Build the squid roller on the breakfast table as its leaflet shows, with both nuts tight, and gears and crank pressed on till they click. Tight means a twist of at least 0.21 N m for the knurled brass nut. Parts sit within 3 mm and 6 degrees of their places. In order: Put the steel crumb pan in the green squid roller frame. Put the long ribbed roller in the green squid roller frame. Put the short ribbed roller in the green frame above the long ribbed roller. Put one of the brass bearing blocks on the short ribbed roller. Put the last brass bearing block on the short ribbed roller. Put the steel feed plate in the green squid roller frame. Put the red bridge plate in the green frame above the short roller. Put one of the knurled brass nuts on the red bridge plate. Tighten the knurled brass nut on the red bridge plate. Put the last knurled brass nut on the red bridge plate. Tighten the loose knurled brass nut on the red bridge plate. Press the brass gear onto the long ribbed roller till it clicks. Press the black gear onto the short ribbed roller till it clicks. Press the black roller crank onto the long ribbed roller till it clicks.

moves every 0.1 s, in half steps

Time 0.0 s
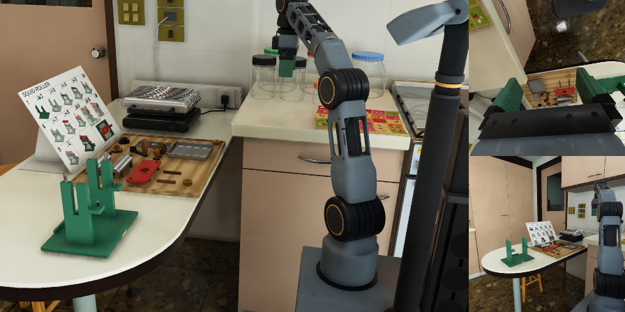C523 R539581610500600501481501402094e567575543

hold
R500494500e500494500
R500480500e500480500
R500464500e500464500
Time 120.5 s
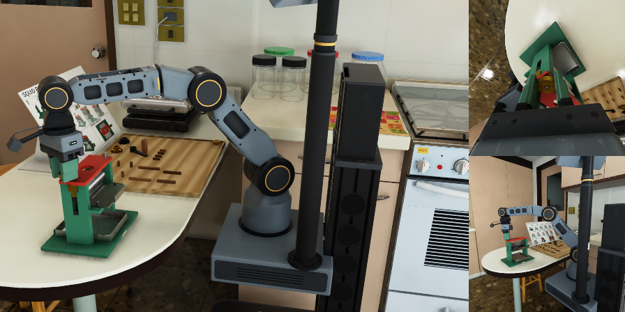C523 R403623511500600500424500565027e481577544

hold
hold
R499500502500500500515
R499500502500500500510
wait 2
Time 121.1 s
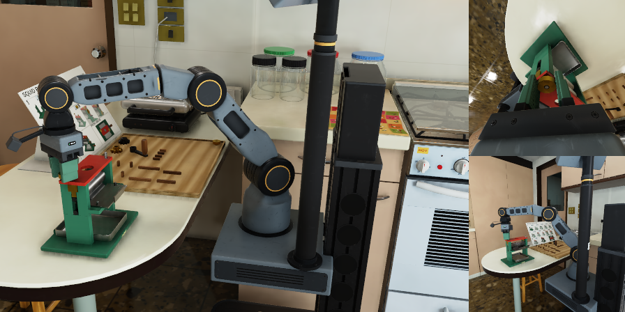C523 R403623511500600500426500567034e481577544

hold
hold
R501500498500476500500
R500500500500434500500
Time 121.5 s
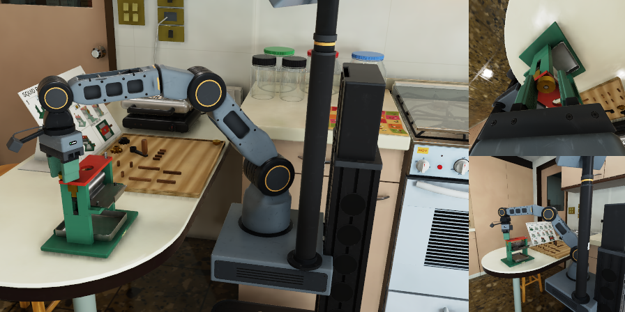C523 R403623511500600500418500557037e481577544

R500500500500404500500
R500500500500394500500
R500500500500390500500
R500498500500390500500
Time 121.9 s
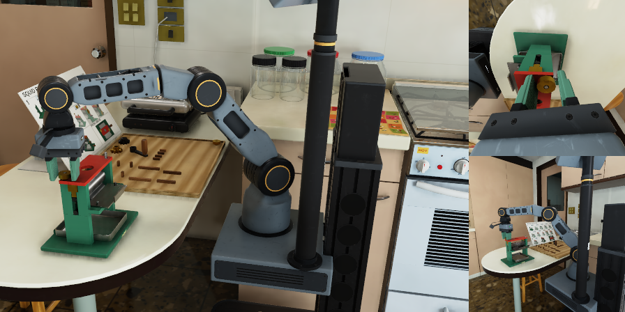C523 R403623511500600500401500484037e481577544

R500498500500392500500
R500500500498390499500
R500500500498390499500
R500500500500392500500
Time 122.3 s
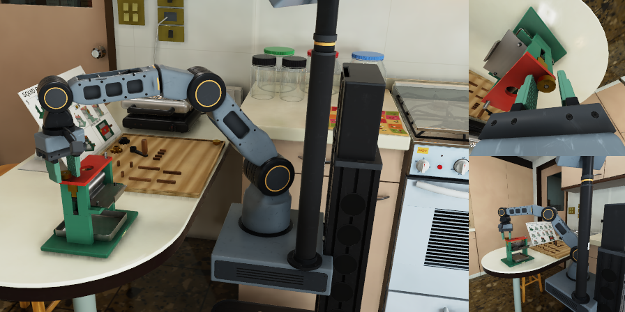C523 R403623511500600500434500425037e481577544

R500500500499392502500
R500500500498390499500
R500500503498392499500
R500500500500392500500
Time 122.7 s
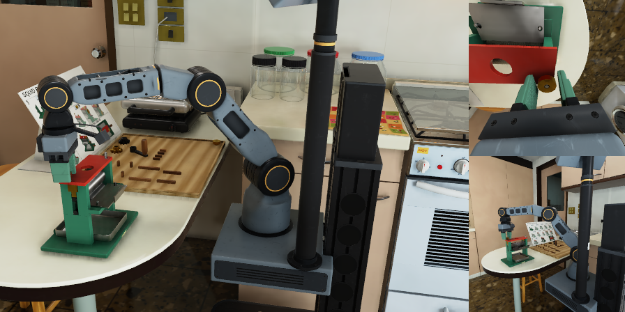C523 R403623511500600500516500401037e481577544

R500500500499390502500
R500500500500394500500
R502500501500392500500
R500500500500392500500
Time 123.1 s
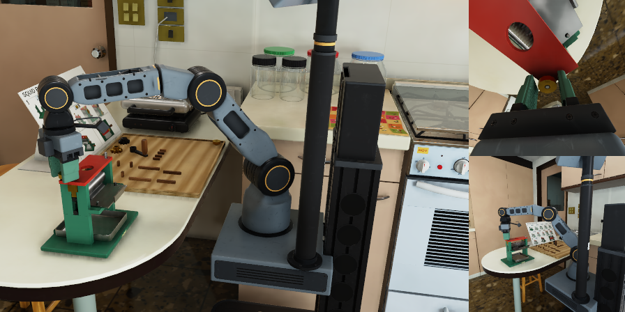C523 R403623511500600500581500441037e481577544

R500500500500392500500
R500500500500392500500
R500500500498390499500
R500500500498392499500
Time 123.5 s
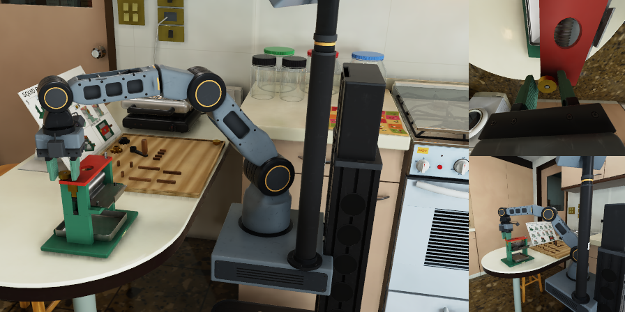C523 R403623511501600500599499516037e481577544

R500500500500392500500
R500500500499392502500
R500500500499414502500
R499500502500456500500
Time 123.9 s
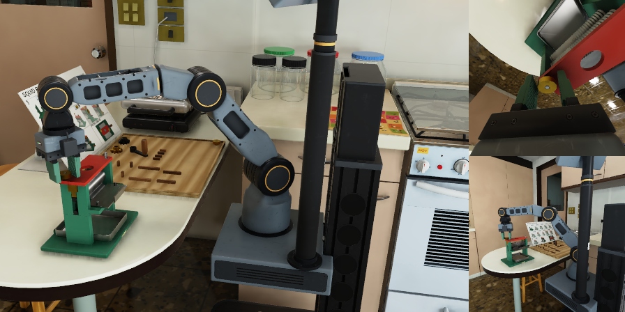C523 R403623511500600500568500574037e481577544

hold
hold
R500500500500500500481
hold
hold
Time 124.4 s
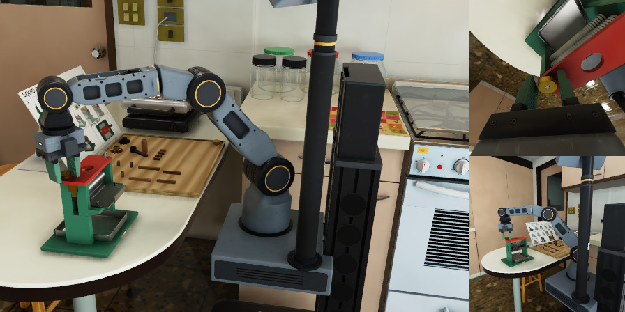C523 R403623511500600500566500575037e481577544

hold
hold
hold
hold
hold
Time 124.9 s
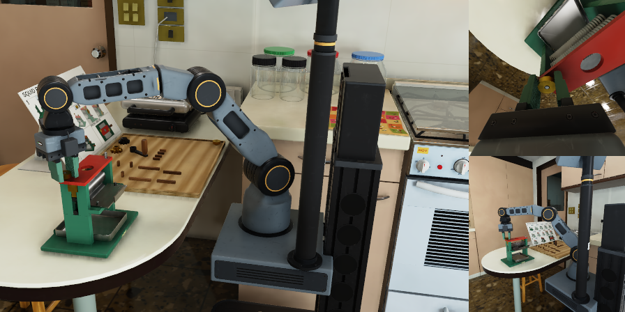C523 R403623511500600500566500575027e481577544

R500500500500524500500
R500500500500566500500
R500500500500596500500
R500500500500606500500
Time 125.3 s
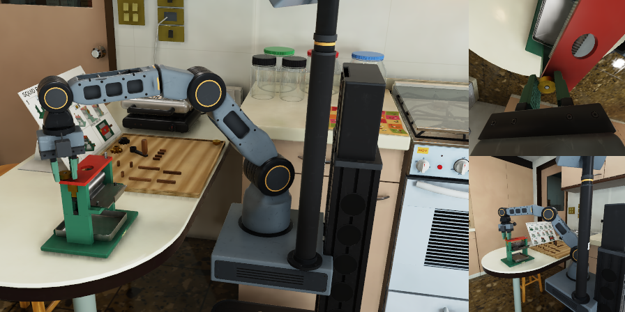C523 R403623511500600500590500543027e481577544

R500500500500608500500
R498500499500608500500
R498500499502608501500
R498500499503608500500
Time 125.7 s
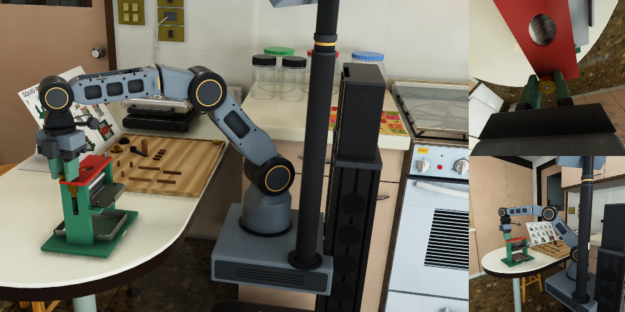C523 R404623511500600499594500467027e481577545

R498500499501610498500
R498500499500610500500
R498500499500608500500
R497500500500610500500
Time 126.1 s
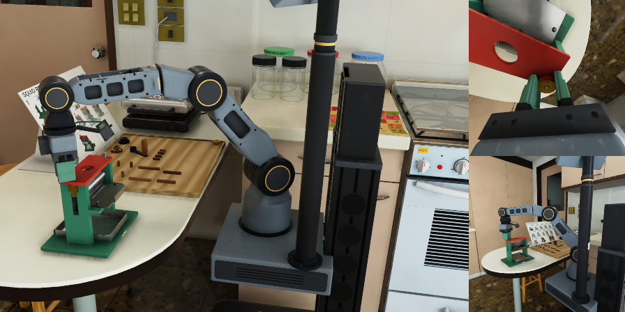C523 R404623511500600499534500406027e481577544

R497500500502610501500
R497500500503608500500
R497500500503610500500
R497500500502610501500
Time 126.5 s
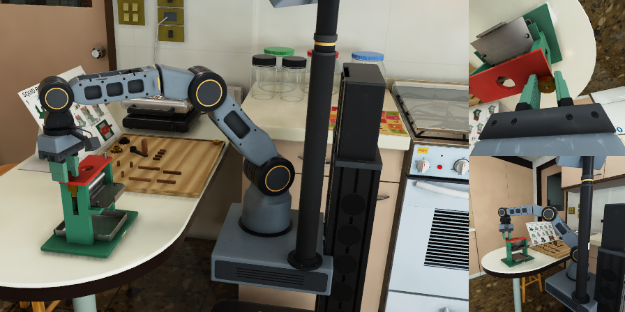C523 R404623511500600500457500410027e481577544

R497500500502592501500
R497500500502566501500
R499500502502544501500
R499500502503536500500
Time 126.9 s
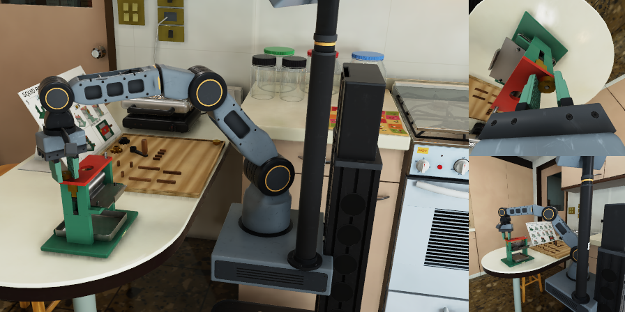C523 R404623511500600499422499438027e481577544

R499500502503536500500
R499500502500536500500
R499500502500536500500
R499500502501536498500
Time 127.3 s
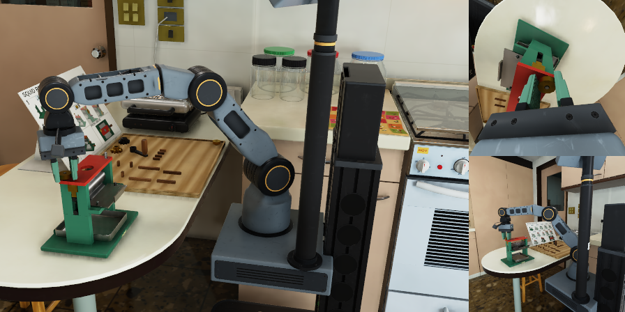C523 R404623511500600500408500460027e481577544

R499498502501536498500
R499498502500536500500
R499498502500530500500
R499498502500522500500
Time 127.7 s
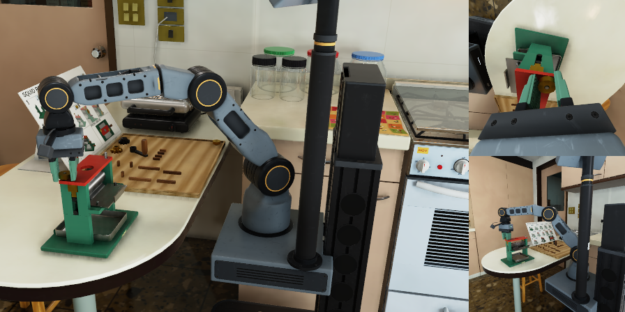C523 R404623511500600500402500481027e481577544

R500500500500496500500
hold
hold
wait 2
R500500500500506500500
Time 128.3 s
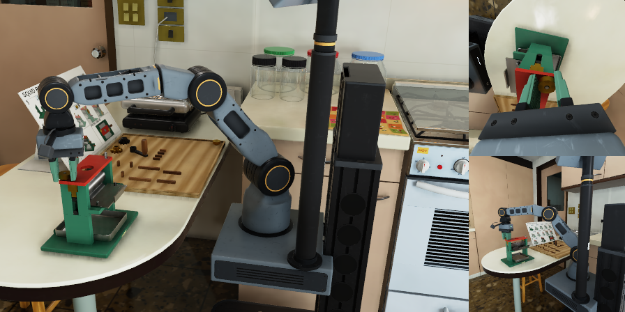C523 R404623511500600500402500479027e481577544

R500500500500512500500
R500500500500512500500
hold
hold
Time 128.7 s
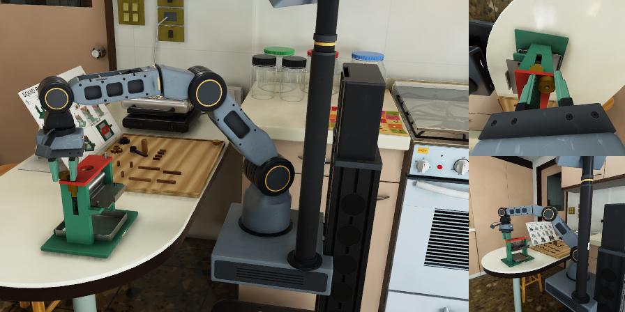C523 R404623511500600500401500484027e481577544

R500500500500504500514
R500500500500502500512
R500500500500502500500
hold
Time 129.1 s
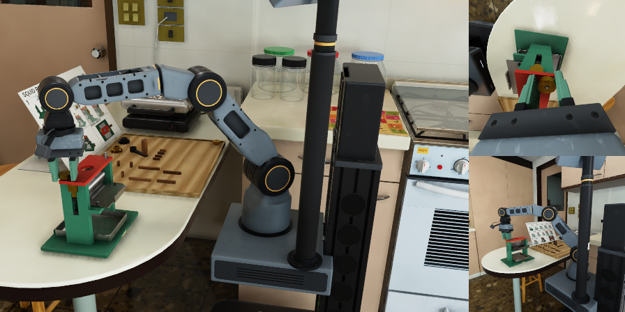C523 R404623511500600500401500484029e481577544

hold
hold
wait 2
R500478500
R502456507500498500505
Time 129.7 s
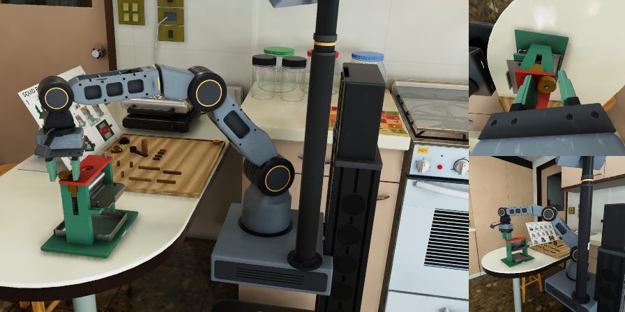C523 R404622511500600500401500485039e481577544

R516452532500486500500
R529460562500472500500
R542472584500462500500
R546484595500456500500
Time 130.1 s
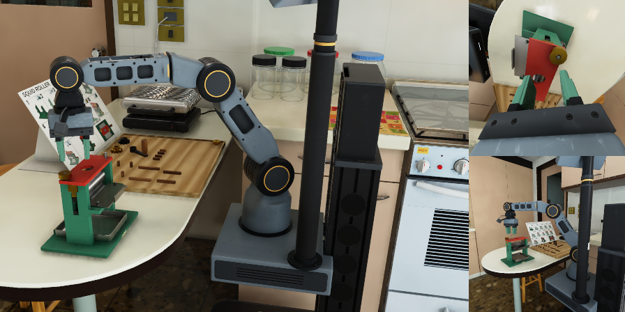C523 R409614522500600500405500468044e488571550

R548492599500454500500
R550494603500452500500
R551500601500454500500
R551504601501454498500
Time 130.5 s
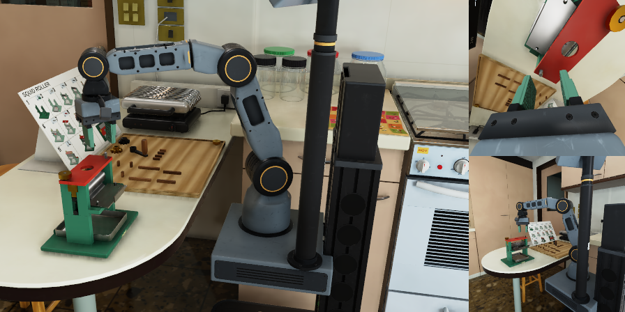C523 R418613543499600499421499439044e502564559

R549508602501454498500
R549512602500454500500
R548516599500454500500
R550518600501454498500
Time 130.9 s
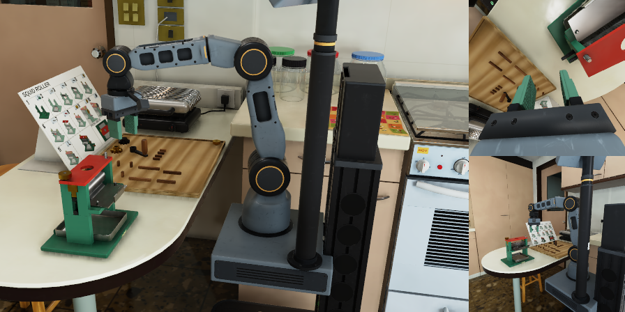C523 R428615564500600499446499416044e513561563

R547522601503454500500
R547526598502456501500
R547530598500454500500
R547532598501456498500
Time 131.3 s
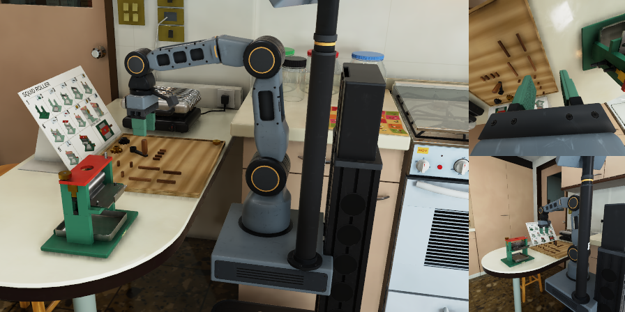C523 R438620585500600499476499403044e520561565

R545532597503456500500
R547534598502456501500
R545534597500456500500
R545534597501456498500
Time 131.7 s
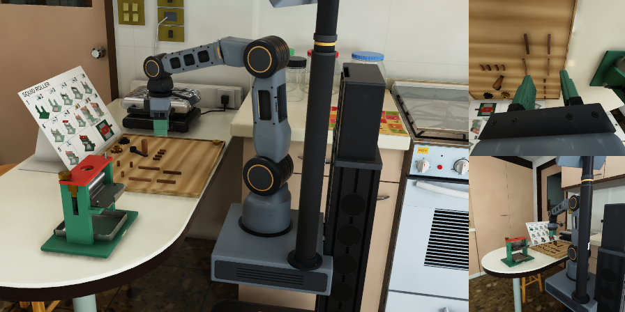C523 R448627605500600499508499400044e521561566

R547534598503456500500
R548534596502456501500
R547534598500456500500
R545534599501456498500
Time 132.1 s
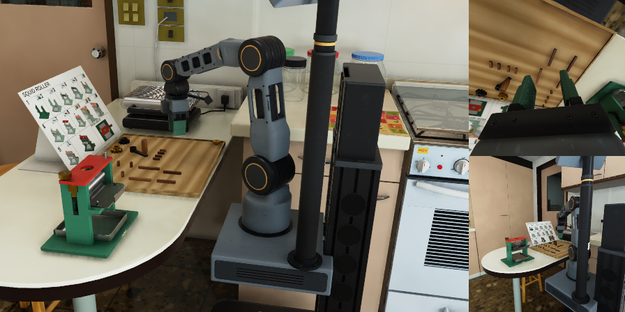C523 R457634625500600499539499408044e517561571

R545534599503456500500
R547534598502456501500
R547534601502454501500
R545534599503456500500
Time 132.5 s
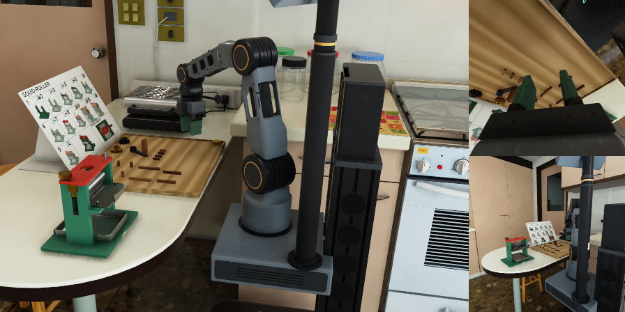C523 R467641646500600499567500425044e513563581

R547534598503456500500
R547536601500456500500
R547536601500456500500
R545534599503456500500
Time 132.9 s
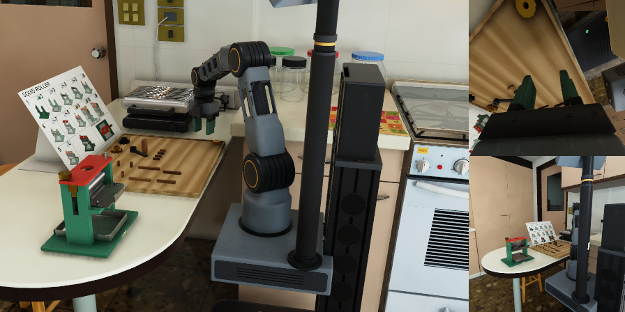C523 R476648666500600499587500450044e511569595

R545532594503456500500
R541532589502460501500
R533526570500470500500
R521518551500478500500
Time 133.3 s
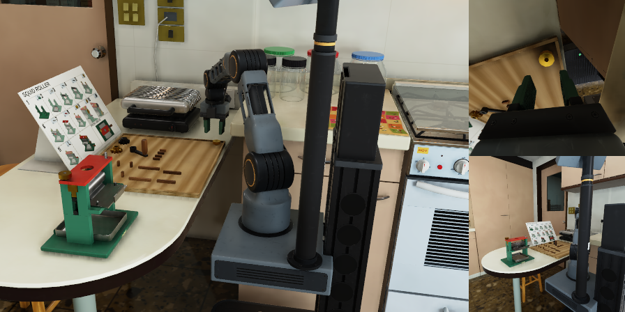C523 R484654684500600499597500476044e511577608

R511510528503488500500
hold
hold
R499500502500500500500
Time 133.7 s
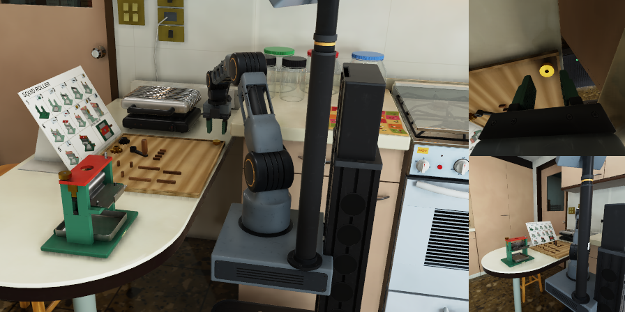C523 R486655687500600500598500481044e511578611

hold
hold
R500514497
R500528497
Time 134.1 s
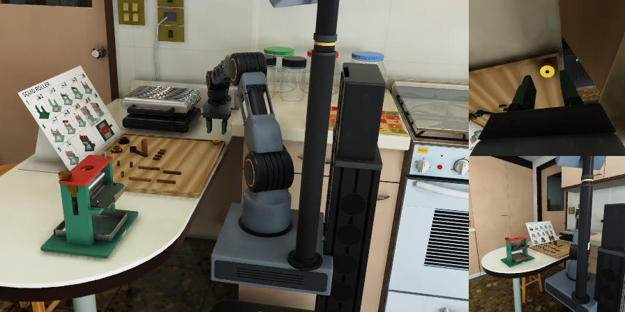C523 R486656687500600500598500481044e511579611

R500536497500502500500
R500534497
R500530497
R500526500
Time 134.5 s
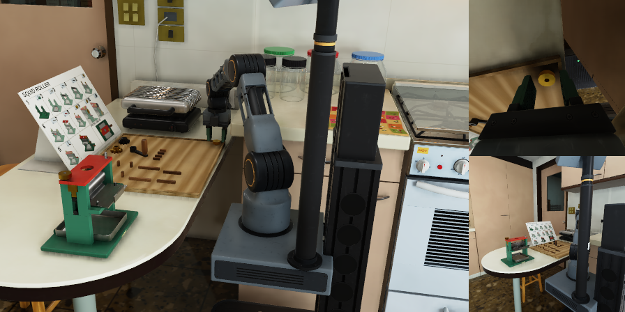C523 R486664687500600500598500480044e510580613

R500516500
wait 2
R500500500500500500460
R500500500500500500460
R500500500500500500460
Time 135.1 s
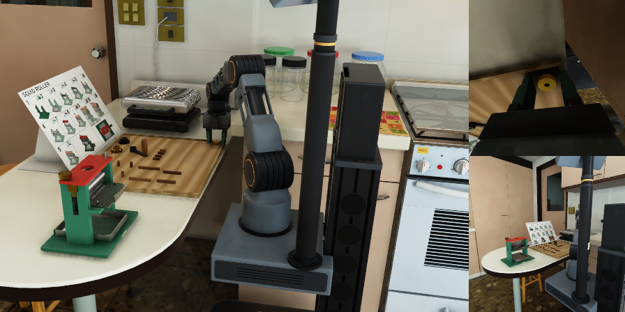C523 R486666687500600500598500480044e510581613

hold
R500500500500500500460
R500500500500500500467
hold
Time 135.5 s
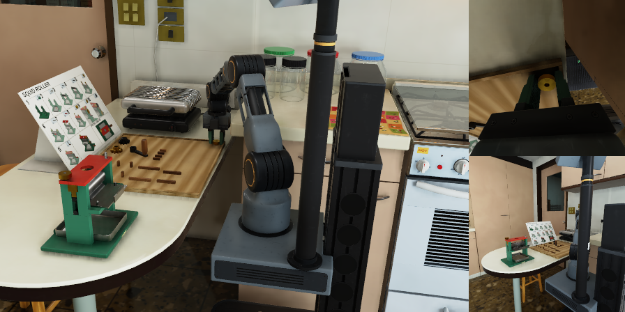C523 R486666687500600500598500480029e510581613

hold
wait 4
R500476500
R498452496500498500500
R490432480500494500500
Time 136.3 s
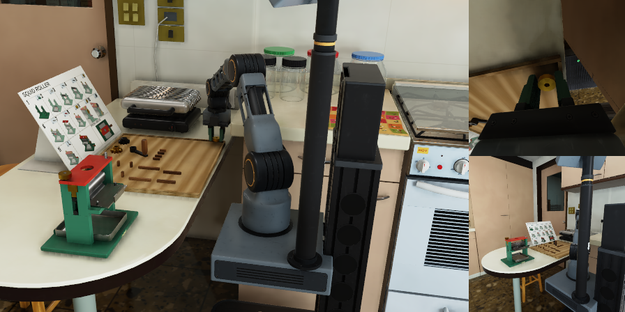C523 R486661686500600500598500481029e510579612

R479430459500486500500
R466440432500478500500
R457458410500472500500
R452470401498468499500
